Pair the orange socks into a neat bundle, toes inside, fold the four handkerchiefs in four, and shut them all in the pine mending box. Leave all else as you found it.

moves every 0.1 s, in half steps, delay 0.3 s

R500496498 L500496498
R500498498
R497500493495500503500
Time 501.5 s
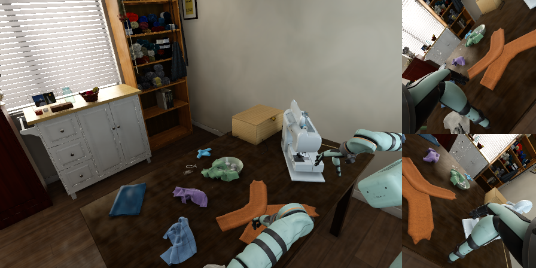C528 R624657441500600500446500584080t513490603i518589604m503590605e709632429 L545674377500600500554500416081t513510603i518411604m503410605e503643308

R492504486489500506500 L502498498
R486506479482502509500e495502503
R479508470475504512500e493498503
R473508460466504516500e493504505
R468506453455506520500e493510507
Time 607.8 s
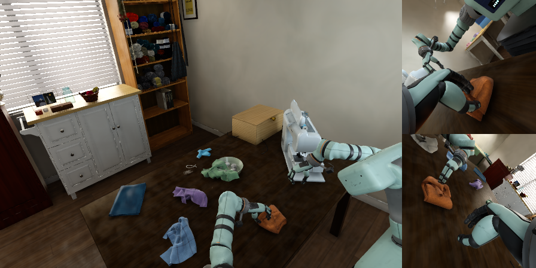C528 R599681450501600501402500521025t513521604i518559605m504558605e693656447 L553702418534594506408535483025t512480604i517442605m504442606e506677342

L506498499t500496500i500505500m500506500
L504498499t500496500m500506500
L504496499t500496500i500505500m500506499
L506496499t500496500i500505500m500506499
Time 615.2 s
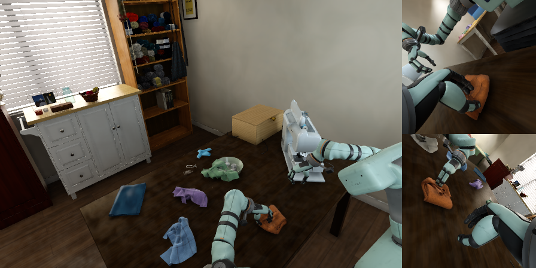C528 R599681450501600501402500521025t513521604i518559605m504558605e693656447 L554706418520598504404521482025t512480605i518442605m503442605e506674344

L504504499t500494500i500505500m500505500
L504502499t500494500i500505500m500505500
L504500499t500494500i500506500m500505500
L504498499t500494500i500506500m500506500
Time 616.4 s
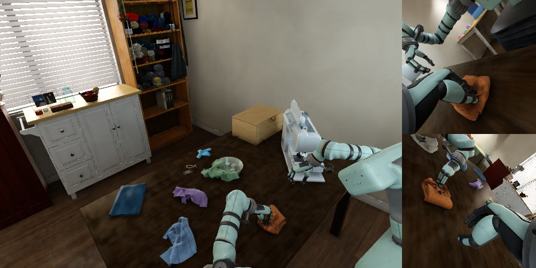C528 R599681450500600501402500521025t513521604i518559605m504558605e693656447 L556707418520598504404521482001t512470607i519457606m503456607e506675345

hold
Lt502477492
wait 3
L504486499499500504500
L508472500498500508500
L510468502498500512500
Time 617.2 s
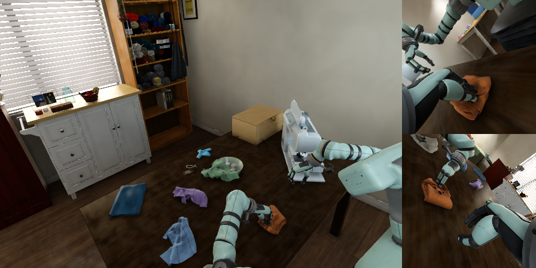C528 R599681450500600501402500521025t513521604i518559605m504558605e693656447 L556707418520598504404521482000t513467606i520456606m503455606e506675345

L512468502498500512500
L516470501498500512500
L518474501498500512500
L516478503500500512500
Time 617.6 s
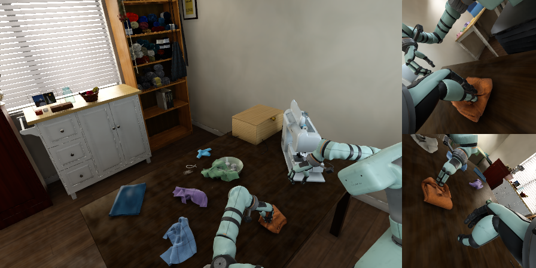C528 R599681450501600501402500521025t513521604i518559605m504558605e693656447 L558703418515599502403515482000t513466606i520456606m503455606e506671347

L514484503500500510500
L510490500
hold
L501498496500500500500
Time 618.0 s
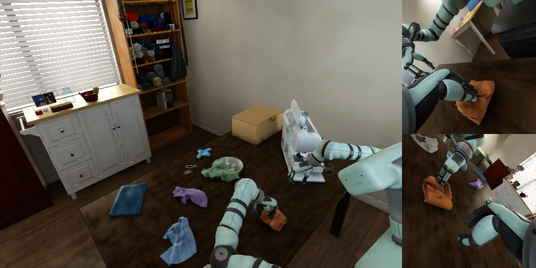C528 R599681450501600501402500521025t513521604i518559605m504558605e693656447 L561698419506600501402506481000t513466606i520456606m503455606e507665351

hold
L500496498
hold
hold
L500502498501500494500
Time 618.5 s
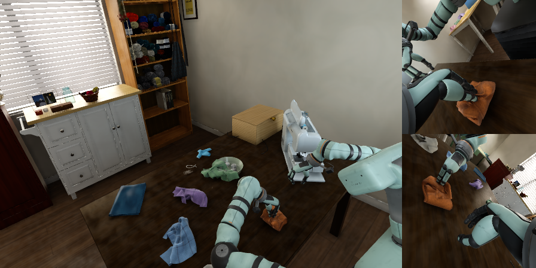C528 R599681450500600501402500521025t513521604i518559605m504558605e693656447 L562697419503600501402503481000t513466606i520456606m503455606e507664352

L500506498502500490500
L500508498502500488500
L500508498502500488500
L500508498502500488500
L500508498502500490500
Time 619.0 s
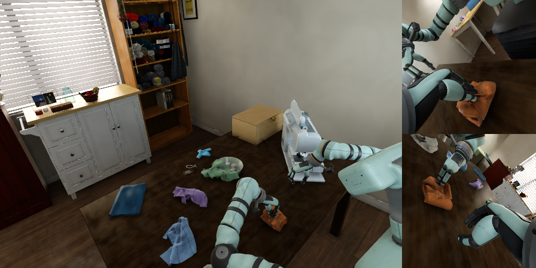C528 R599681450500600501402500521025t513521604i518559605m504558605e693656447 L562698420507600501402507481000t513466606i520456606m503455606e507666351

L500504498501500494500
hold
hold
hold
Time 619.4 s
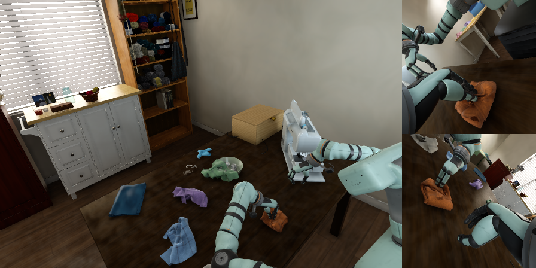C528 R599681450500600501402500521025t513521604i518559605m504558605e693656447 L562700420516599503403516482000t513466606i520456606m503455606e507670349

Lt501481494i497511496m501506497
Lt501492497i498503498m500500498
Lt500505499i498493500m500493499
Lt500512499i499489500m500491499
Lt501510498i499485500m500491500
Lm500495500
